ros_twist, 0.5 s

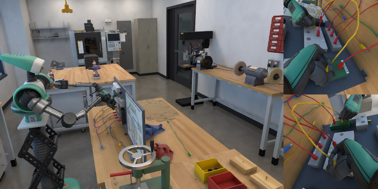R 613 -11 177, 54 -5 -84, 9 100 0, 0, tips 18 40 105, 19 50 107, 6 45 63, -10 43 56, -22 42 51. L 613 251 161, 64 5 -77, -7 100 1, 0, tips 18 -39 105, 19 -51 107, 7 -45 63, -10 -43 56, -22 -41 51. Base. Camera 374 -1691 854, 27 91 -31, 96 -29 -4

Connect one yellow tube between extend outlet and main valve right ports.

right_twist: {linear: {x: -0.006, y: 0.000, z: 0.002}, angular: {x: 0.00, y: 0.00, z: 0.00}}
right_gripper: {position: 0.000}
right_thumb: {thumb_x: 0.000, thumb_y: 0.001, thumb_z: 0.001}
right_index: {index_x: 0.001, index_y: -0.004, index_z: 0.000}
right_middle: {middle_x: 0.000, middle_y: 0.000, middle_z: 0.000}
right_ring: {ring_x: 0.000, ring_y: 0.000, ring_z: 0.000}
right_little: {little_x: 0.000, little_y: 0.000, little_z: 0.000}
left_twist: {linear: {x: -0.007, y: -0.001, z: 0.003}, angular: {x: 0.00, y: 0.00, z: 0.00}}
left_gripper: {position: 0.000}
left_thumb: {thumb_x: -0.002, thumb_y: 0.009, thumb_z: 0.005}
left_index: {index_x: -0.001, index_y: -0.008, index_z: 0.006}
left_middle: {middle_x: 0.000, middle_y: -0.001, middle_z: -0.002}
left_ring: {ring_x: 0.000, ring_y: 0.000, ring_z: 0.000}
left_little: {little_x: 0.000, little_y: 0.000, little_z: 0.000}
cmd_vel: {linear: {x: -0.001, y: 0.000}, angular: {z: 0.001}}
